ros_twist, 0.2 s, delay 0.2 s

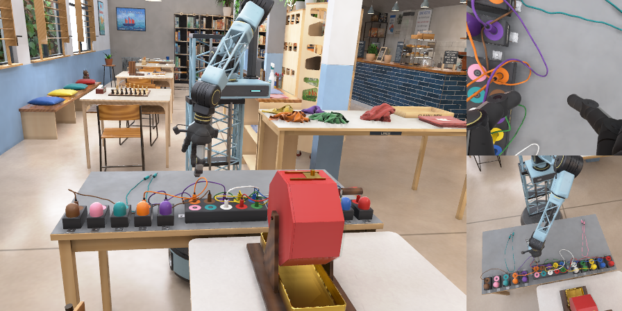R 698 -280 149, -10 -10 -99, -99 5 10, 73, tips 0 -49 175, 30 125 157, 0 48 177, -30 123 158. Base. Camera 1984 -549 614, -91 29 -31, 30 95 4

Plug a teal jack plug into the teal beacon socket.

twist: {linear: {x: -0.108, y: -0.082, z: -0.025}, angular: {x: 0.12, y: 0.11, z: 0.42}}
gripper: {position: 0.074}
thumb: {thumb_x: 0.000, thumb_y: 0.000, thumb_z: 0.000}
index: {index_x: 0.000, index_y: 0.000, index_z: 0.000}
middle: {middle_x: 0.000, middle_y: 0.000, middle_z: 0.000}
ring: {ring_x: 0.000, ring_y: 0.000, ring_z: 0.000}
cmd_vel: {linear: {x: 0.000, y: 0.000}, angular: {z: 0.00}}
